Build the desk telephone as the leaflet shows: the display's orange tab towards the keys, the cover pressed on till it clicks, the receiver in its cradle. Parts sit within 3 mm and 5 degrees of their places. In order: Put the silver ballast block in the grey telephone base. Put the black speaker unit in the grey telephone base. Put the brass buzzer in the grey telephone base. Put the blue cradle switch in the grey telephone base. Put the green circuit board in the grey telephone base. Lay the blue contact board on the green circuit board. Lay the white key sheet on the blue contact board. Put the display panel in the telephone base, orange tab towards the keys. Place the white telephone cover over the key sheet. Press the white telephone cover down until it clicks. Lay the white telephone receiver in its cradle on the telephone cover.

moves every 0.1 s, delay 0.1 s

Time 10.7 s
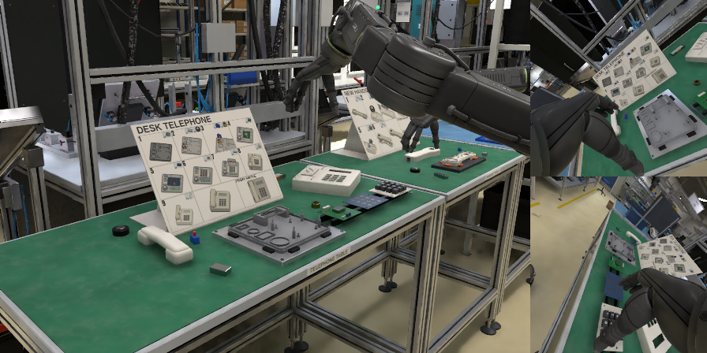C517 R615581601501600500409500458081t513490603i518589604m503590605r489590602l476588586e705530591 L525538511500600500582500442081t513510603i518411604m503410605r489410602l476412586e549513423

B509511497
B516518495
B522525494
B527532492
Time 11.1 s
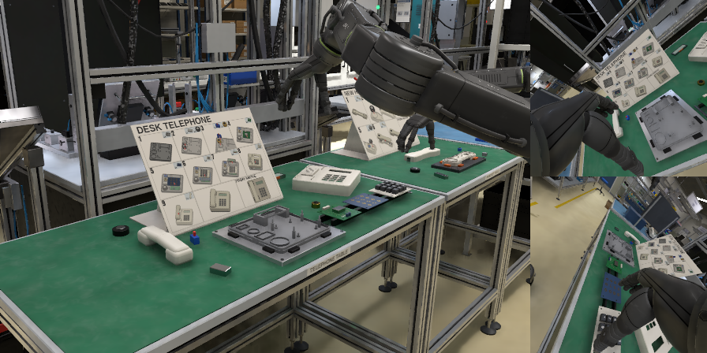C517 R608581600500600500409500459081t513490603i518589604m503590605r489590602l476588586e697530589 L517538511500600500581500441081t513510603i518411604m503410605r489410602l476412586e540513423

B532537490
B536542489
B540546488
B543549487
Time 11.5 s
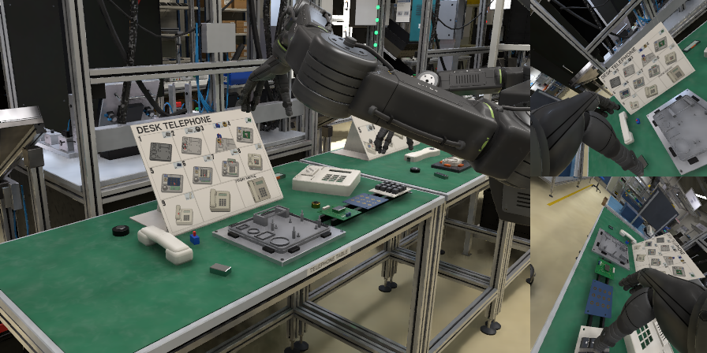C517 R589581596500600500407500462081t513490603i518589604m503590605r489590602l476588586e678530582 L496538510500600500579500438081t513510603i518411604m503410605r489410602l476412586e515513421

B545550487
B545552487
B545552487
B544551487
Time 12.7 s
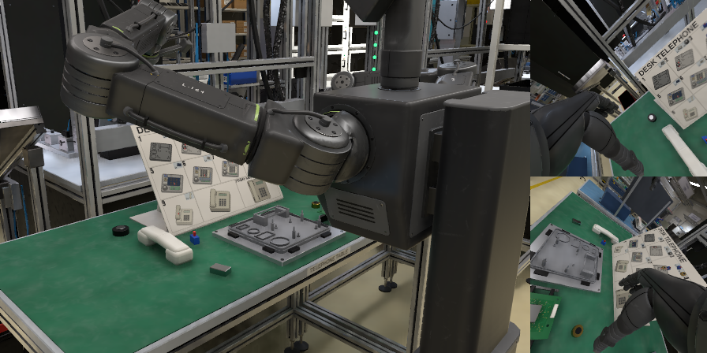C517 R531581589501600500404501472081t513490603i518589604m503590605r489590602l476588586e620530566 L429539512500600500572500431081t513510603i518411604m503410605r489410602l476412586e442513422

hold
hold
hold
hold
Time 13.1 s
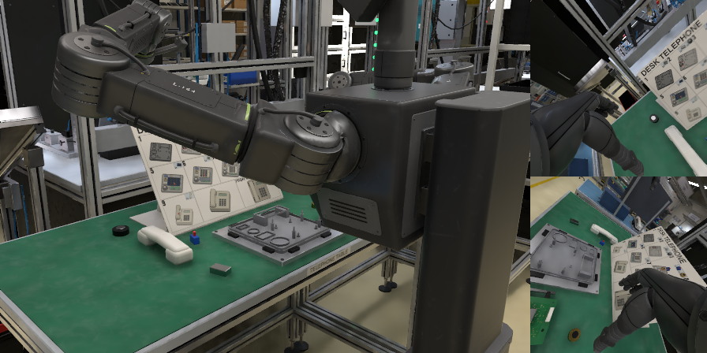C517 R531581589500600500404500472081t513490603i518589604m503590605r489590602l476588586e619530566 L430538512500600500572500431081t513510603i518411604m503410605r489410602l476412586e441513422

hold
hold
hold
hold
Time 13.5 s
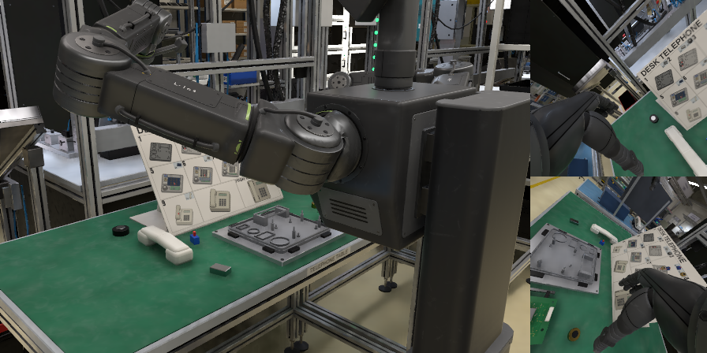C517 R531581589501600500404501472081t513490603i518589604m503590605r489590602l476588586e619530566 L429539513500600500572500431081t513510603i518411604m503410605r489410602l476412586e441513422

hold
hold
hold
hold
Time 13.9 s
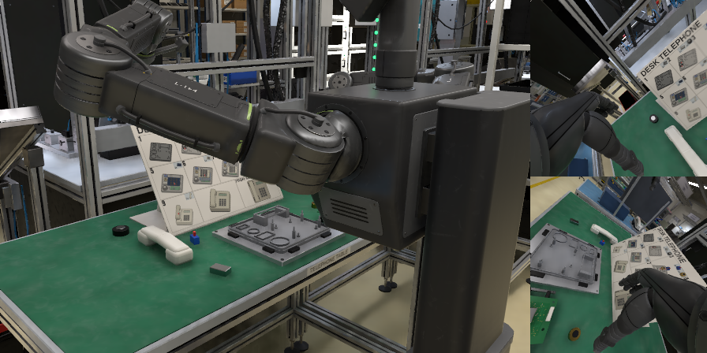C517 R531581589500600500404500472081t513490603i518589604m503590605r489590602l476588586e619530566 L429538513500600500572500431081t513510603i518411604m503410605r489410602l476412586e441513422

hold
Li501500500r500509501l500502501
Lm501500500r500536496l502520506
Li502500500m502500500r502554473l505545497
Lr502545457l506552473
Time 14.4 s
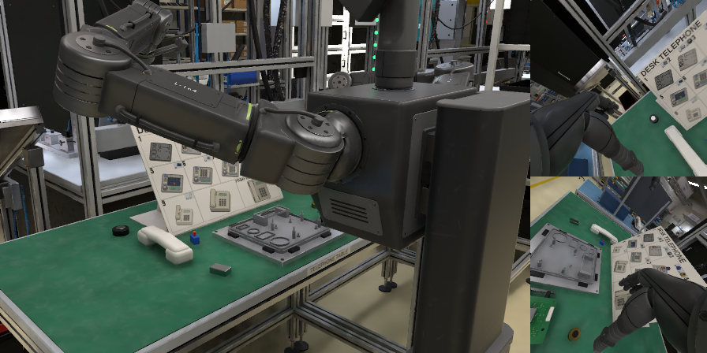C517 R531581589500600500404500472081t513490603i518589604m503590605r489590602l476588586e619530566 L429538513500600500572500431081t513510603i519411604m504410605r489433602l477424590e441513422

Lr502521459l504534460
hold
Ll500500488
Li500501500r500500498l500499495
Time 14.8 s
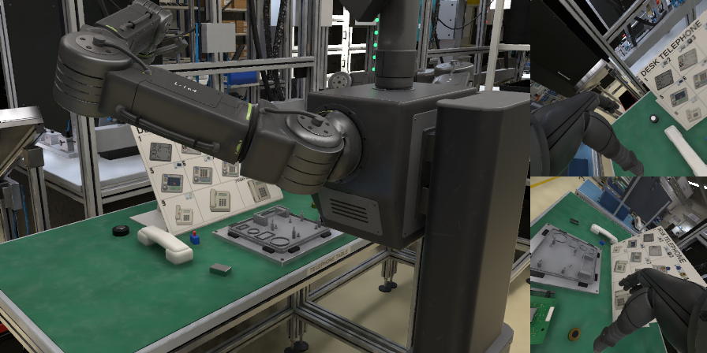C517 R531581589501600500404500472081t513490603i518589604m503590605r489590602l476588586e619530566 L429538513500600500572500431081t513511603i520411604m505411605r491467557l482468553e441513422

L502502498500501500500t500494501i500509501m500506500r500500499
L505505496500503500500t500489501i500514501m500512500e500500496
L511514493500508500500t500488501i500514501m500512500e500500489
L518525489500514500500t500487500i500512500m500512500e501499480
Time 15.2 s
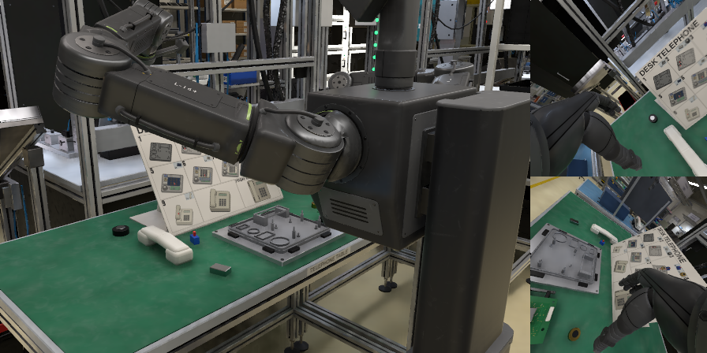C517 R531581589500600500404500472081t513490603i518589604m503590605r489590602l476588586e619530566 L431540512500600500570500429066t513501605i520424606m505421605r491467556l482467550e441513421

L526538485500521500500t500488500i500510500m500512500e499507474
L534550482500527500500t500494500i500504500m500511500e496518471
L539557479500531499500t500494500i500504500m500505500e494530471
L542562478500533499500t500495500
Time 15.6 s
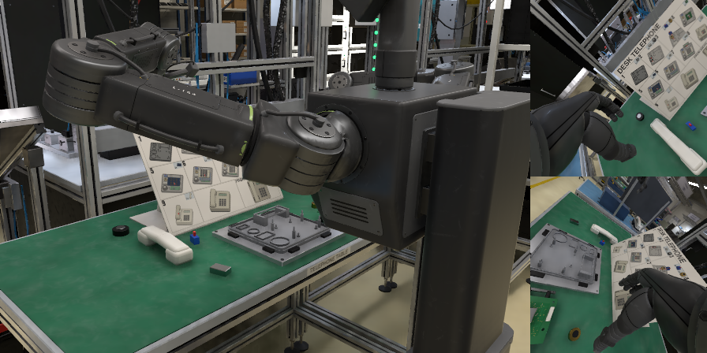C517 R531581589500600500404500472081t513490603i518589604m503590605r489590602l476588586e619530566 L440555507499600500549500413046t513491605i520432606m505433605r491467556l482467550e440517412

L544563477500534499500t501481497i499510498m500507498r500499498l501500499
L544563477501534499500t500499500i500501500m500501500r500499500l501500500
L545563477501534499500t500502500
L544563477500534499500r500500501l500500501
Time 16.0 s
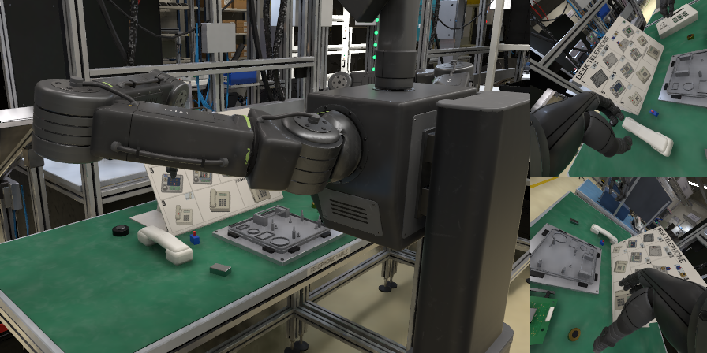C517 R531581589500600500404500472081t513490603i518589604m503590605r489590602l476588586e619530566 L454575501499600500513500401036t513484604i519436605m505435605r492466555l482467550e438528404

L544563477500535499500m500499500e499525490
L543563477500534499500
L541559479500532499500
L537553481500528499500
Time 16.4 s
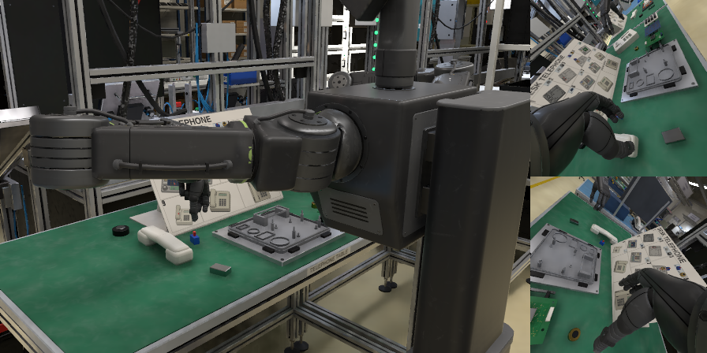C517 R531581589500600500404500472081t513490603i518589604m503590605r489590602l476588586e619529566 L467596494499600500476500403040t513487604i520435606m505434605r492466556l482467550e438537402

L529540485500522500500
L520528489500516500500
L512516493
L506508496
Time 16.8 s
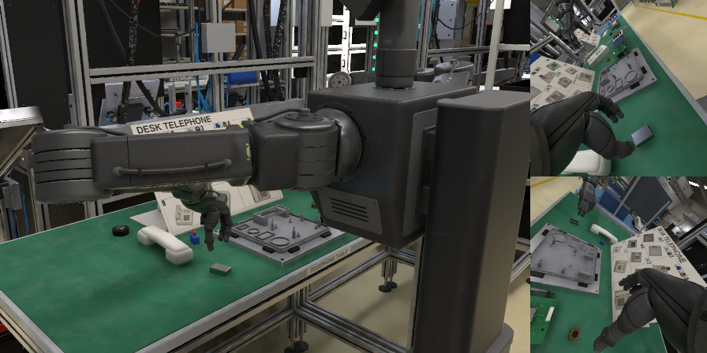C517 R531581589501600500404500472081t513490603i518589604m503590605r489590602l476588586e619529566 L475606490499600500457500410040t513487604i520435606m505434605r492466556l482467550e438541403

hold
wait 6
L501499498
hold
hold
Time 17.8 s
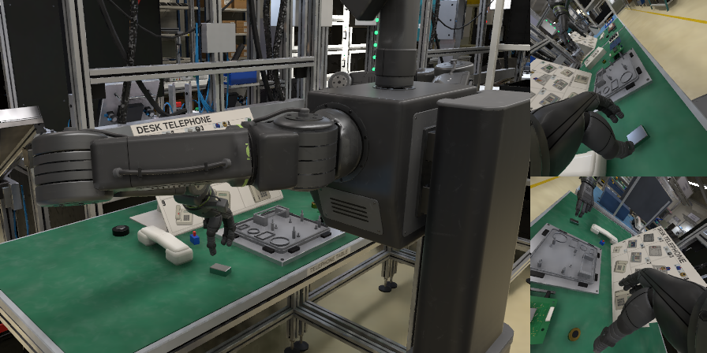C517 R531581589501600500404500472081t513490603i518589604m503590605r489590602l476588586e619529566 L476607489500600500455500411040t513487604i520435606m505434605r492466556l482467550e438541403

hold
L500503499500501500500t500498500i500502500m500503500
L500507500t500495500i500503500m500502500
L500516500t500498500i500502500
L500524500t500495500i500503500m500502500
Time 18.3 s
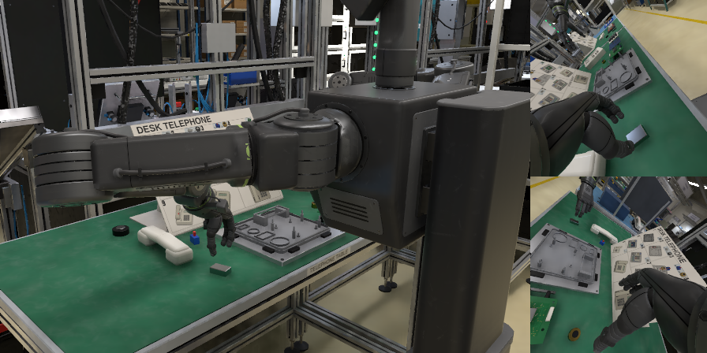C517 R531581589500600500404500472081t513490603i518589604m503590605r489590602l476588586e619529566 L476609490500600500454500411035t513484604i520437606m505436605r492466556l482467550e438542404

L500528500t500501500i500499500m500501500e498509509
L501527500501501500500i500499500
L501520499
L501513499
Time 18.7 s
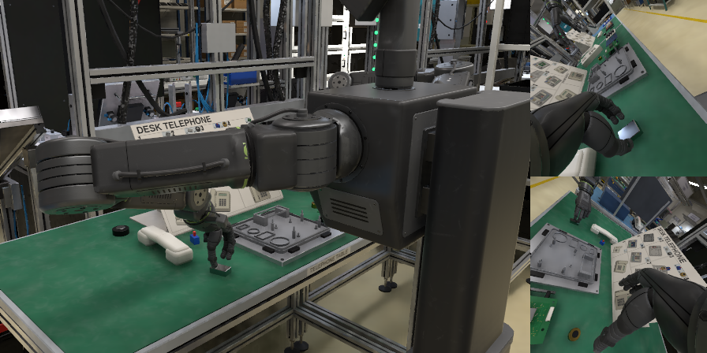C517 R531581589501600500404500472081t513490603i518589604m503590605r489590602l476588586e619530566 L475617490500600500454500411034t513484604i520437606m505437605r492466556l482467550e437546406

L500507499500500500500
hold
hold
hold
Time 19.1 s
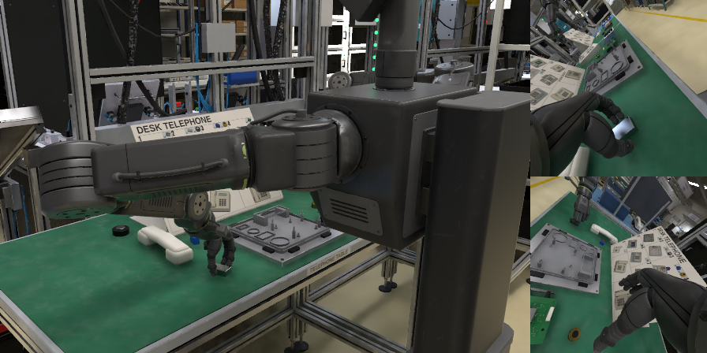C517 R531581589500600500404500472081t513490603i518589604m503590605r489590602l476588586e619530566 L475620490500600500454500411035t513484604i520437606m505437605r492466556l482467550e437546407

hold
Lt500495500i500506500m500505500
hold
Li500506500
Lt500496500i500506500m500505500
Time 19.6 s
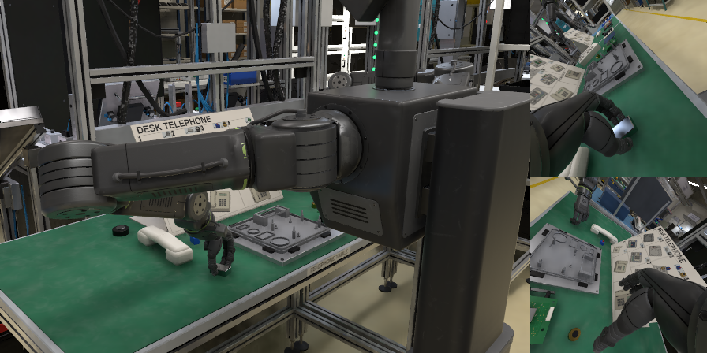C517 R531581589501600500404500472081t513490603i518589604m503590605r489590602l476588586e619530566 L475620490500600500454500411027t513481604i520442606m505441605r492466556l482467550e437546407

Lt500496500i500506500m500505500
Li500506499m500505500
Li500503499m500501499
Lt501490497i499505498m500503498r500500498l500500499
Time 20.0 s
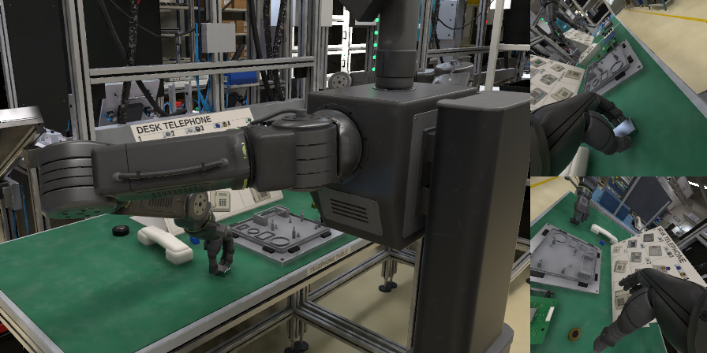C517 R531581589500600500404500472081t513490603i518589604m503590605r489590602l476588586e619530566 L475620490500600500454500411021t513480605i520446606m505445605r492466556l482467550e437546407

Lt501483495i499507497m500506497l500500498
Lt502481494i499509497m500507497r500500497l501500498
L501498499i499510497m500508497l501500498
L501496499r500500498l501500498
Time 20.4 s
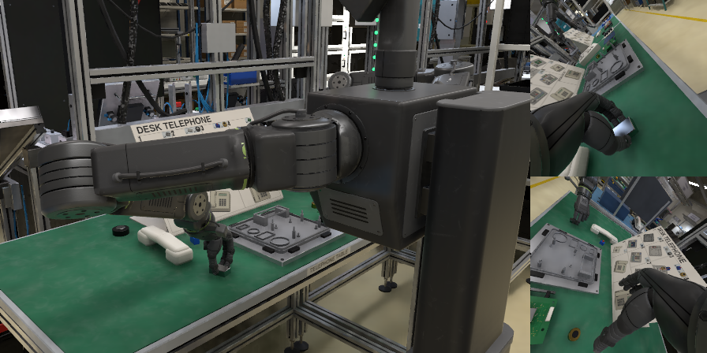C517 R531581589501600500404500472081t513490603i518589604m503590605r489590602l476588586e619530566 L475620490500600500454500411019t513477604i520446605m506445605r492466553l482467548e437546407

L501492499r500500498
L501487499r500500498l500500498
L500482499
L500479499r500500498l500500498
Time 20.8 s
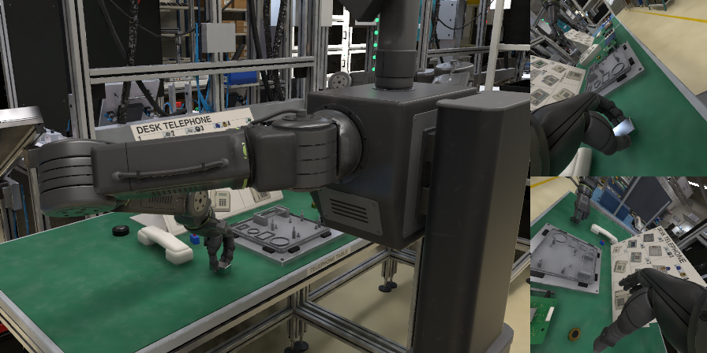C517 R531581589501600500404500472081t513490603i518589604m503590605r489590602l476588586e619530566 L475617490500600500454500411019t513477604i521446605m506445605r492466551l482467546e437545406

L500479499
L501482499
L501486499r500499498l500499498
hold
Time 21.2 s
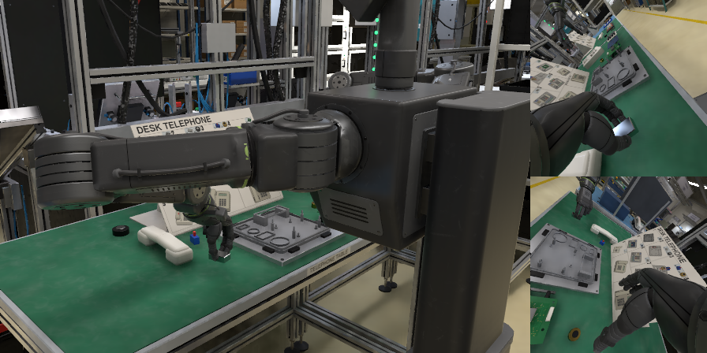C517 R531581589500600500404500472081t513490603i518589604m503590605r489590602l476588586e619530566 L475611490500600500454500411019t513477604i521446605m506445605r492466549l482467544e437542405

hold
hold
hold
L502499502500497500500r500499499l500499500
L504499505500494500500
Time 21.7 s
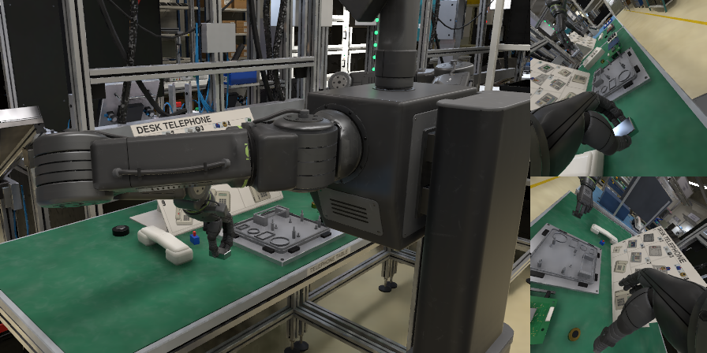C517 R531581589501600500404500472081t513490603i518589604m503590605r489590602l476588586e619530566 L476610490500600500454500411019t513477604i521446605m506445605r492465548l482466543e438542404

L509499513500486500500
L514499521500478500500
L520498530500468500500
L525497538501461500500
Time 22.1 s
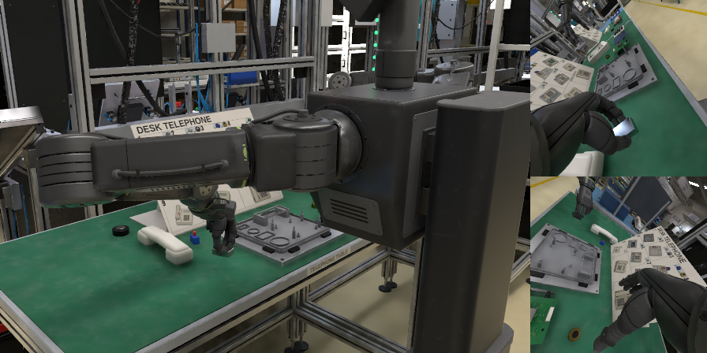C517 R531581589501600500404501472081t513490603i518589604m503590605r489590602l476588586e619530566 L478610494500600499469499405019t513477604i521446605m506445605r492465547l482465543e436545412

L528496544502455500500e503530571
L530495547502453500500e510528584
L531494547502452500500t503483494r499499500e517513594
L532495546502453500500e529475609
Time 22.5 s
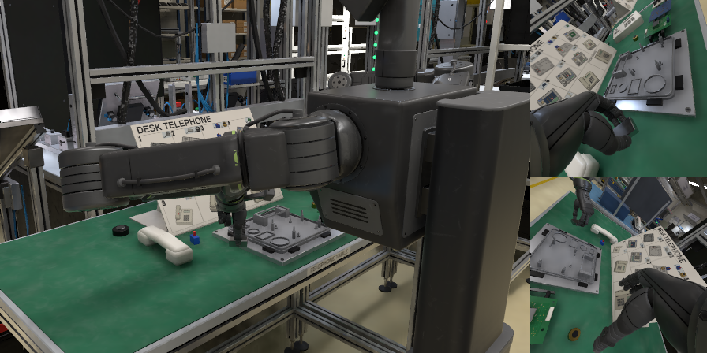C517 R531581589501600500404501472081t513490603i518589604m503590605r489590602l476588586e619530566 L486609506500600498510498401019t513477604i521446605m506445605r492465547l482465543e437552429

Re498499501 L530497543502455501500e540441611
L525499538501459502500e553429602
L518502530501466503500e552442577
L512504521501475502500e544463552
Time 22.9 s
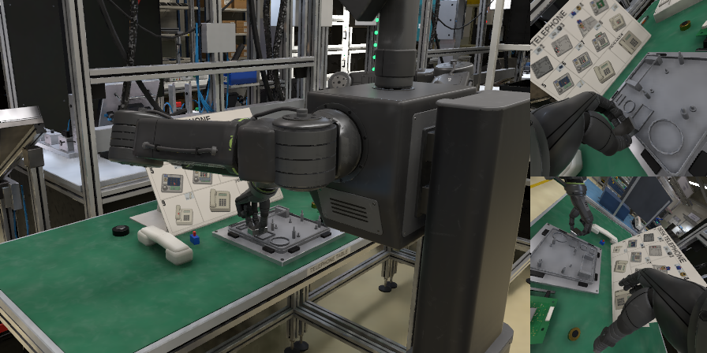C517 R531581589501600500404501472081t513490603i518589604m503590605r489590602l476588586e619530566 L496609521502600499557498418019t514477604i521446605m506445605r491464547l482465543e447541463

L507505511501485501500e531480531
L503505505e517489516
L501504501500497500500e509494508
hold
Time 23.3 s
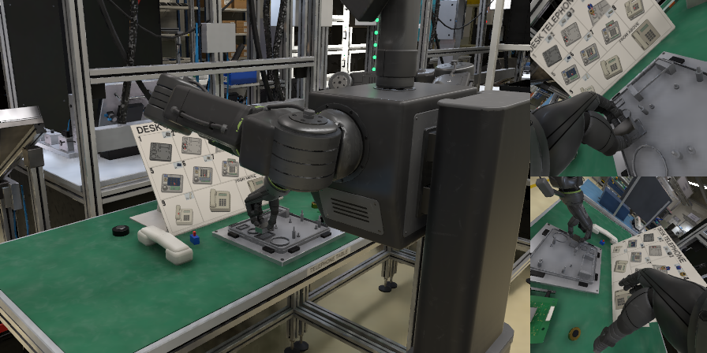C517 R531581589501600500404500472081t513490603i518589604m503590605r489590602l476588586e619530566 L499611527500600500574500432019t514477604i521446605m506445605r491464547l482465543e459531476

hold
hold
hold
hold
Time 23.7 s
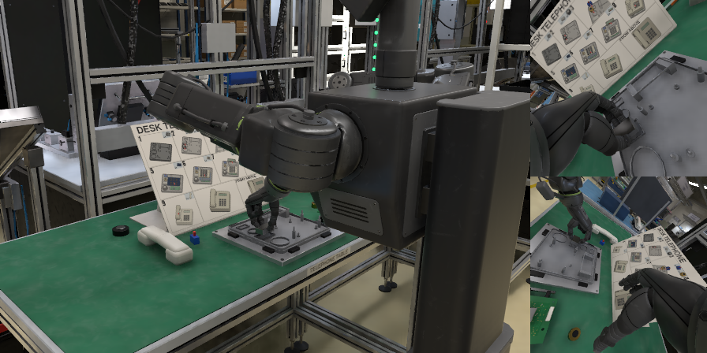C517 R531581589500600500404500472081t513490603i518589604m503590605r489590602l476588586e619530566 L499612527500600500574500433019t514477604i521446605m506445605r491464547l482465543e460530477

hold
Le503497502
L500501499500501500500
L501504499500502500500e506494504
L501506499e507494505
L500506499e507495505
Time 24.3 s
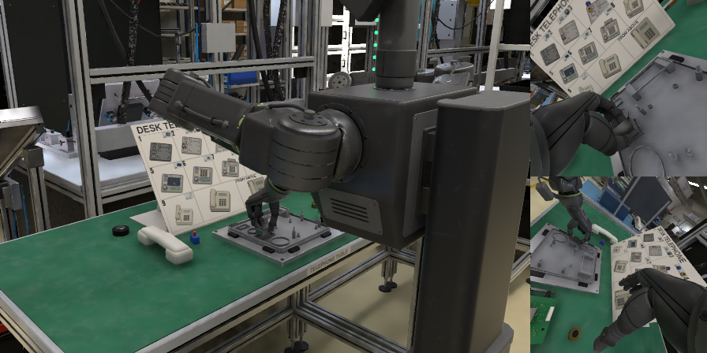C517 R531581589501600500404500472081t513490603i518589604m503590605r489590602l476588586e619530566 L499612527500600500573500432019t514477604i521446605m506445605r491464547l482465543e461529477

L500505499e503500503
Le502501502
hold
L500500498
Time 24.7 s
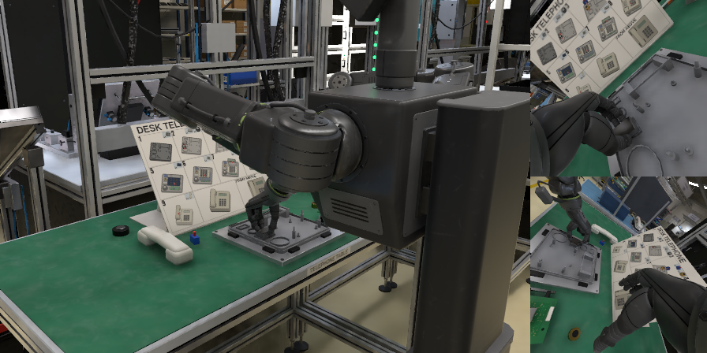C517 R531581589500600500404500472081t513490603i518589604m503590605r489590602l476588586e619530566 L499614527500600500573500432019t514477604i521446605m506445605r491464547l482465543e462528479

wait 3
Lt501487497i498508498m499506498
Lt500496499i499503499m500502499
L500498499t500501500i500499500m500499500
L500497499t500501500
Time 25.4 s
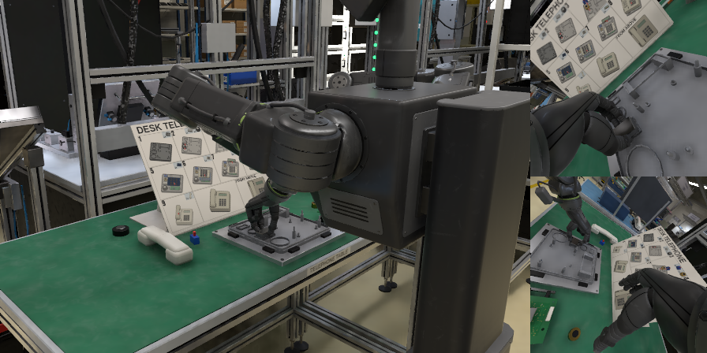C517 R531581589500600500404500472081t513490603i518589604m503590605r489590602l476588586e619530566 L499614527500600500573500432020t514478604i520445605m506445605r491464547l482465543e462528479

L500495499t500501500i500498500m500498500
L500492498t500502500i500498500m500497500
L500488498t500505500i500493500m500494500r500501501l500500501e501489498
L500485498r500500503l500500502e504484499
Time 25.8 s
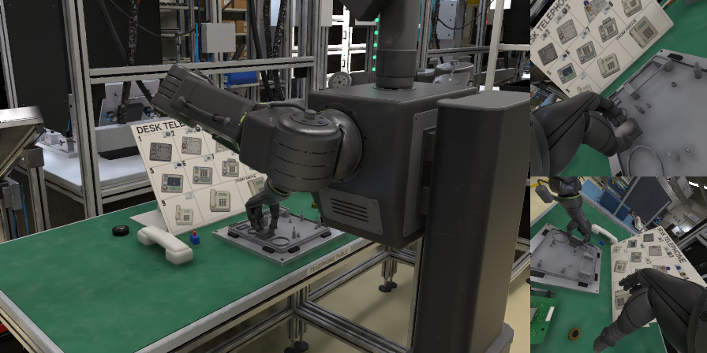C517 R531581589500600500404500472081t513490603i518589604m503590605r489590602l476588586e619530566 L499613527500600500573500432024t514479604i520443605m506443605r491464547l482465543e462528478

L500484498t499503500r500502505l501502504e504480498
L501484499r500501503l500501503e506479499
L500487499r501502503l501502504
L500490499r501501503l500501503
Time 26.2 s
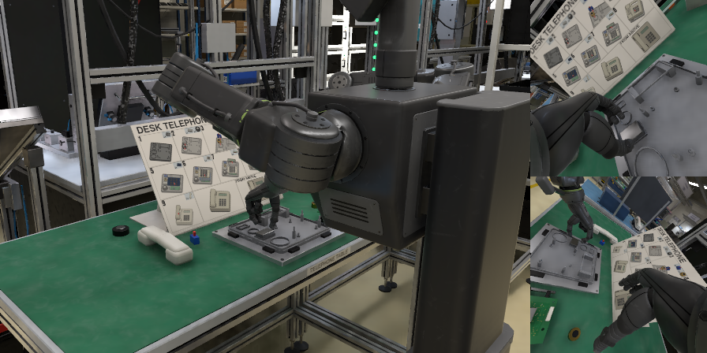C517 R531581589500600500404500472081t513490603i518589604m503590605r489590602l476588586e619530566 L499608527500600500573500432034t513484604i520437606m506438605r491466551l482466546e463522478

Lm499499501
Lr500500502
L500498498
Ll501500501
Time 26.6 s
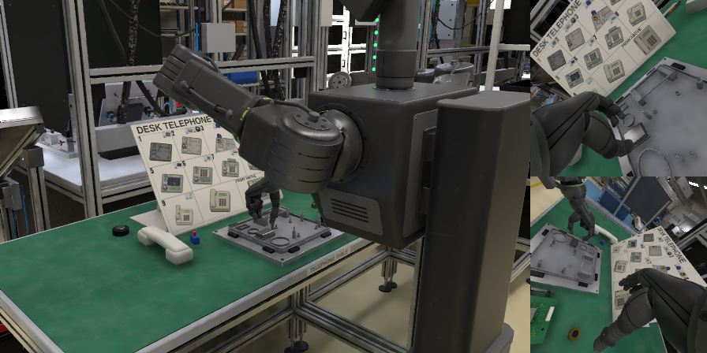C517 R531581589500600500404500472081t513490603i518589604m503590605r489590602l476588586e619530566 L499606527500600500573500432034t513484604i520437606m505437605r492467554l482467549e464519477

Lr500500501
hold
L498499498
L494499496501501500500
L485499491501503500500t500506501i500494500m500495500
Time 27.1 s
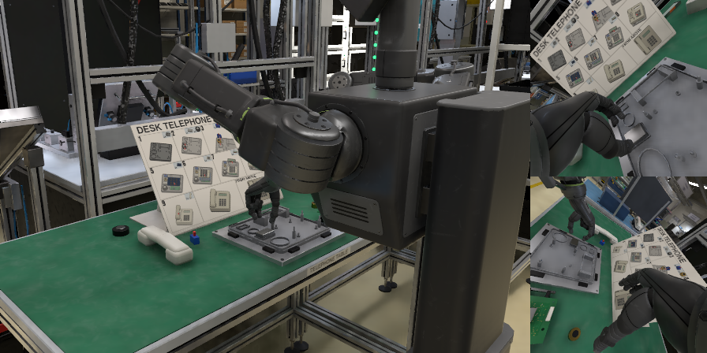C517 R531581589500600500404500472081t513490603i518589604m503590605r489590602l476588586e619530566 L499606527500600500573500432034t513484604i520437606m505437606r492467555l483467550e463519477

L473499484500504500500t500512501i500489500m500489500
L459499477500506500500t500512501i499488500m500488500e472490465
L447499470500508500500t500508500e466488452
L439498465500509500500e458496436
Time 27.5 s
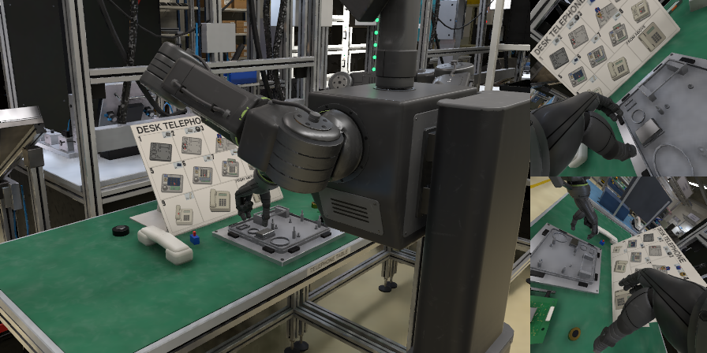C517 R531581589500600500404500472081t513490603i518589604m503590605r489590602l476588586e619530566 L489606522500600500569500428056t513495605i520426606m505426606r492466556l483467550e455516467

L434497463500510500500e451514418
L432498462500510500500e452528405
L431499463500510501500e462535402
L432499468500510501500e475535408
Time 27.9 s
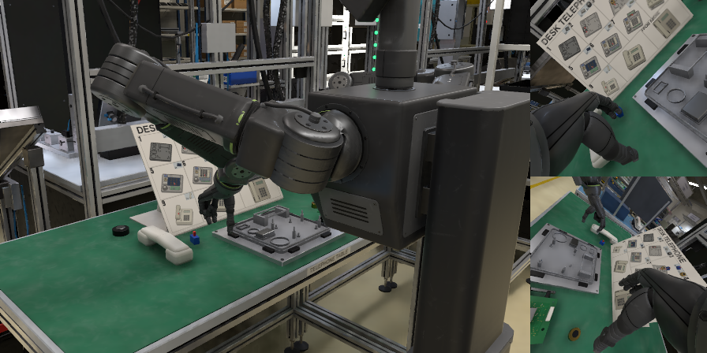C517 R531581589500600500404500472081t513490603i518589604m503590605r489590602l476588586e619530566 L471605513501600500562500421060t513497605i519424606m505424606r492466556l483467550e443520447

L433498479500510501500e487531426
L436498495500510501500e495518454
L438498514500510501500
L441498532500511501500
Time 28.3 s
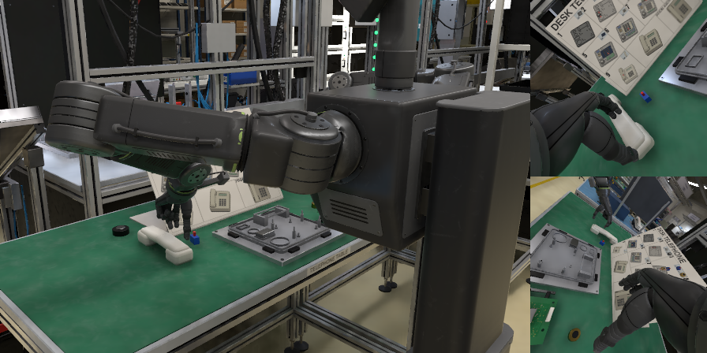C517 R531581589500600500404500472081t513490603i518589604m503590605r489590602l476588586e619530566 L447605506500600500551499414060t513497605i519424606m505424606r492466556l483467550e436530420

L444497545501511501500e500504530
L445497552501510501500e502506542
L446497555501510500500e504512549
L447497555501510501500e507517555
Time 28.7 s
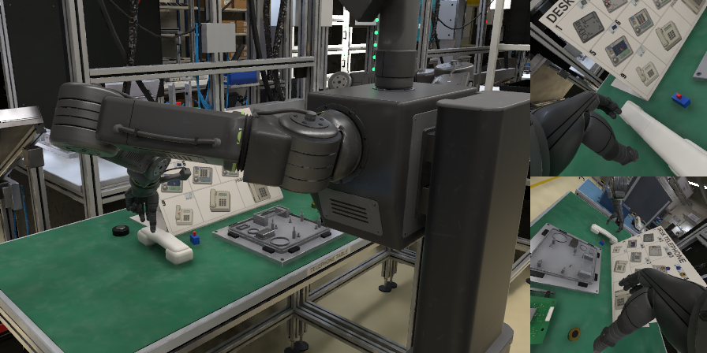C517 R531581589501600500404500472081t513490603i518589604m503590605r489590602l476588586e619530566 L428605520500600499541499409060t513497605i519424606m505424606r492466556l483467550e437531431

L450498554502510501500
L457501548502508501500
L466505538502507501500
L478508526
